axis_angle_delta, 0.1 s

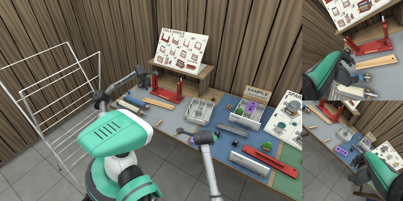R 434 -156 253, 0 0 -100, 83 56 0, 27, tips 16 29 123, 21 69 125, 4 73 125, -12 75 122, -28 77 109. L 465 477 227, 0 -1 -100, -62 -79 0, 38, tips 15 -20 124, 24 -74 126, 6 -74 125, -10 -40 66, -21 -39 60. Base. Camera -2 -556 1022, 33 70 -63, 88 -47 -7

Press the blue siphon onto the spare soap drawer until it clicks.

right position: 0.0 0.0 0.0; rotation: -0.39 0.73 -0.56 0.1; gripper: 3.9; thumb: -0.1 -1.0 0.1; index: 0.0 0.5 0.0; middle: 0.0 0.1 0.0; ring: 0.0 0.0 0.0; little: 0.0 0.0 0.0
left position: 0.1 5.0 -1.8; rotation: 0.08 -0.02 1.00 9.2; gripper: 3.9; thumb: 0.0 0.0 0.0; index: 0.0 -0.1 0.0; middle: 0.0 0.0 0.0; ring: 0.0 0.0 0.0; little: 0.0 0.0 0.0
